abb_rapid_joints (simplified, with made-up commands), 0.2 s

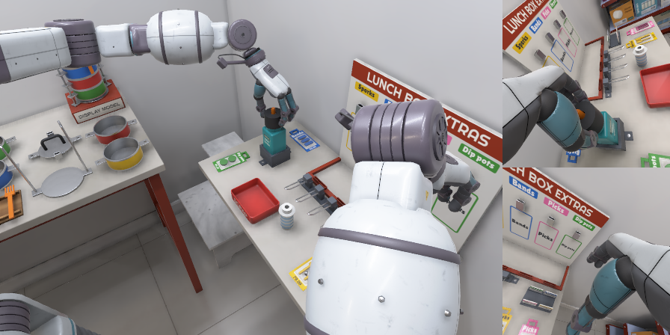R joints 53 29 -37 108 29 -96 41, 712 -130 1101, 0 0 -100, 100 0 0, 119, tips 21 -14 152, 30 130 154, 6 130 155. L joints 58 60 -58 80 100 -59 -50, 698 418 954, -1 1 -100, -54 84 1, 49, tips 21 -23 153, 30 -94 155, 5 -92 154. Torso joints 568. Base. Camera 348 -366 1576, 23 68 -70, 92 -38 -7
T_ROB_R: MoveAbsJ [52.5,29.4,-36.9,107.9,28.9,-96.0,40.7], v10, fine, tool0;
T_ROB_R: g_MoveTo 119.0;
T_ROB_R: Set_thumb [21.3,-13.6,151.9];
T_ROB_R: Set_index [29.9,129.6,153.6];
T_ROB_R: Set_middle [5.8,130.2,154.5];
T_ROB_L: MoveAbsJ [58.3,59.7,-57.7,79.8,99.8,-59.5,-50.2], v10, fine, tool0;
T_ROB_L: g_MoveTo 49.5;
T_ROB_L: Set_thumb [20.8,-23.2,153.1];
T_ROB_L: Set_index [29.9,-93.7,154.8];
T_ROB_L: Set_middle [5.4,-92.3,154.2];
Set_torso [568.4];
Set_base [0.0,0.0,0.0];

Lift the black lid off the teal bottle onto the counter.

T_ROB_R: MoveAbsJ [52.4,29.4,-37.0,107.8,28.8,-95.9,40.7], v10, fine, tool0;
T_ROB_R: Set_thumb [21.3,-13.5,151.9];
T_ROB_L: MoveAbsJ [57.5,63.2,-60.3,86.7,90.1,-48.9,-27.1], v150, fine, tool0;
T_ROB_L: g_MoveTo 33.6;
T_ROB_L: Set_thumb [23.7,-52.3,146.2];
T_ROB_L: Set_index [29.6,-72.6,149.9];
T_ROB_L: Set_middle [5.9,-82.1,151.3];
Set_base [0.1,-0.2,0.0];
